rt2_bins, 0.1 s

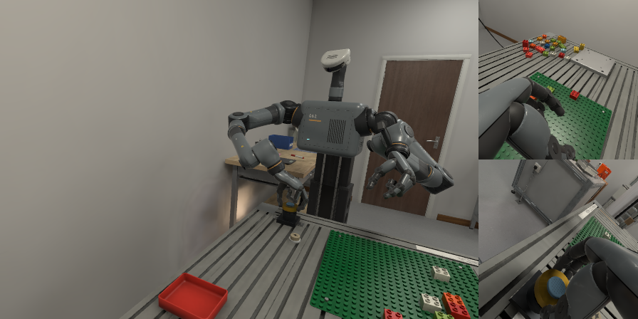R 494 21 67, -1 0 -100, -36 93 0, 49, tips 17 14 124, 27 81 125, 6 79 125, -14 43 56. L 521 295 202, 51 -45 -73, -53 -84 14, 27, tips 16 -16 123, 26 -76 125, 6 -44 75, -13 -40 66. Base. Camera 1311 361 426, -79 -56 -23, -59 81 6

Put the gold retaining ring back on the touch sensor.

0 128 128 128 128 129 93 159 127 124 128 128 131 128 128 131 128 128 128 128 128 128 128 128 128 128 182 128 128 128 128 128 128 128 128 128 128 128 128 128 128 128
